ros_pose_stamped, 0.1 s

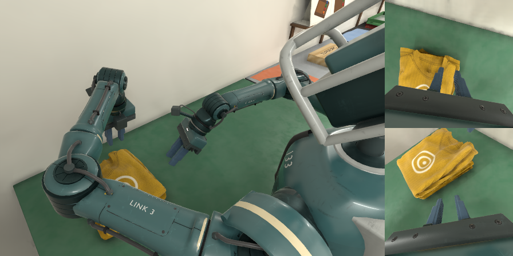R 455 96 80, 24 62 -75, 91 -41 -5, 28. L 588 207 133, 19 7 -98, 3 -100 -6, 26. Base. Camera -24 410 638, 61 -50 -62, -65 -76 -1
right_pose: {position: {x: 0.4548, y: 0.0959, z: 0.0798}, orientation: {x: -0.791, y: -0.501, z: -0.284, w: 0.209}}
right_gripper: {position: 0.0284}
left_pose: {position: {x: 0.5883, y: 0.2067, z: 0.1334}, orientation: {x: -0.995, y: -0.013, z: -0.095, w: 0.034}}
left_gripper: {position: 0.0262}
base: {forward: 0.0000, left: 0.0000, turn_left: 0.000}

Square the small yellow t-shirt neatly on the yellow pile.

right_pose: {position: {x: 0.4599, y: 0.0963, z: 0.0829}, orientation: {x: -0.810, y: -0.472, z: -0.270, w: 0.220}}
left_pose: {position: {x: 0.5960, y: 0.2126, z: 0.1324}, orientation: {x: -0.996, y: -0.021, z: -0.085, w: -0.002}}
